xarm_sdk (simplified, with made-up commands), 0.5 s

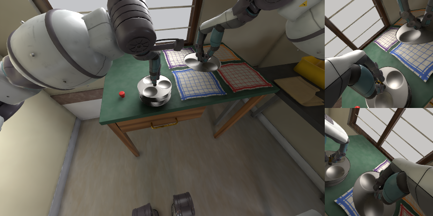R 632 -290 987, 0 0 -100, 96 26 0, 1, tips 21 49 153, 34 65 153, 9 75 154. L 626 -75 927, 0 -1 -100, -97 26 0, 6, tips 21 -43 153, 34 -67 154, 9 -71 155. Base. Head -14 54. Camera 247 -17 1228, 57 -14 -81, -24 -97 0
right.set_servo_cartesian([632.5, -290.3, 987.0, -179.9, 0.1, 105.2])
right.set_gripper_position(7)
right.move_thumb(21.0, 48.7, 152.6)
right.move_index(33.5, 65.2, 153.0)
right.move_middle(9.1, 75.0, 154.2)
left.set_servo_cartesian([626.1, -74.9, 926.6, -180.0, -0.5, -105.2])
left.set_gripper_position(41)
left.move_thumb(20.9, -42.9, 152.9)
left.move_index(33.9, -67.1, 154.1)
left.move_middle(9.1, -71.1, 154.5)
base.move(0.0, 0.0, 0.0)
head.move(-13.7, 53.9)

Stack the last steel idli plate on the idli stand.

right.set_servo_cartesian([632.4, -290.3, 987.5, -179.9, 0.1, 105.1])
right.set_gripper_position(0)
right.move_thumb(21.0, 65.7, 146.6)
right.move_index(32.6, 63.6, 152.5)
right.move_middle(8.1, 58.9, 146.2)
left.set_servo_cartesian([626.2, -75.1, 921.0, -180.0, -0.5, -105.2])
left.set_gripper_position(0)
left.move_thumb(23.9, -60.9, 146.9)
left.move_index(31.3, -56.6, 149.9)
left.move_middle(8.3, -63.6, 151.1)
